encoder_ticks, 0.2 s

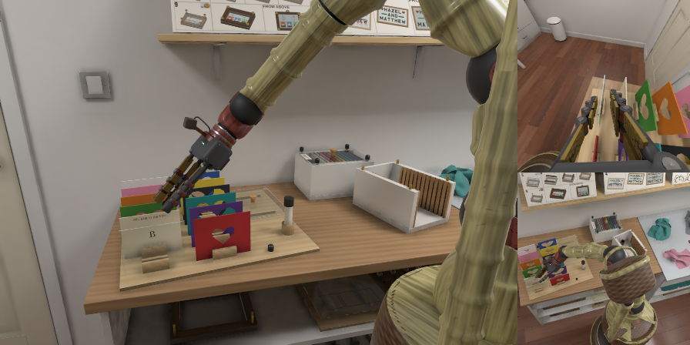R joints -25 9 25 101 67 42 64, 519 417 174, 5 70 -71, 100 -2 5, 26. Torso joints 114. Base. Camera -204 584 487, 83 -46 -32, -48 -87 0
1764,2149,2327,3192,2806,2528,2781,26,114,0,0,2048

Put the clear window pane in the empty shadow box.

1725,2152,2350,3187,2917,2479,2782,26,114,0,0,2048
